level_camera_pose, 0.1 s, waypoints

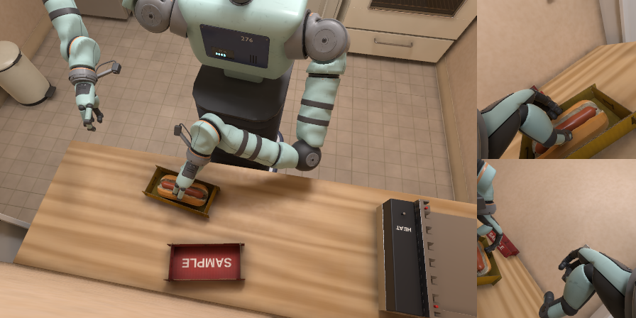R -371 651 401, 9 82 -56, 13 -57 -81, 29, tips 13 11 90, 13 68 91, 5 37 62. L -171 790 289, -30 95 0, 27 8 96, 31, tips 13 -18 105, 18 -61 106, 4 -61 106. Camera 1703, -1 90 43, 100 1 0
R407663350509582444513443419029t500500500i500500500m500500500 L457697322470595500527508596031t500500500i500500500m500500500

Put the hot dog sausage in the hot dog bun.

L457692322470595500528509596059t500515499i500486499m500486499
